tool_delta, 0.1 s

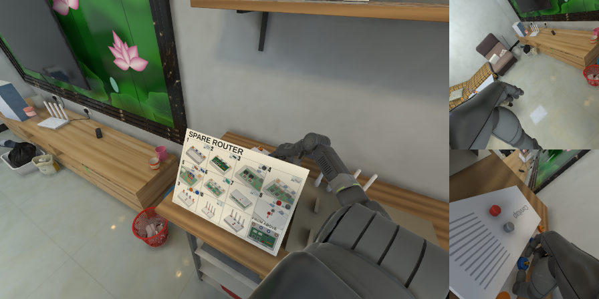R 275 612 602, 11 99 13, -76 0 66, 17, tips 18 25 106, 17 68 107, 7 45 63, -10 43 56, -22 42 51. L -511 213 -121, 0 100 0, 76 0 -65, 96, tips 15 12 123, 21 -106 124, 4 -106 125, -13 -107 122, -28 -104 102. Base. Head -39 40. Camera 638, 1 66 75, 100 -1 0

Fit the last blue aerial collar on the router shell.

R499499497500500500501t500500500i500501500m500500500r500500500l501500501 L500500500 B500500500
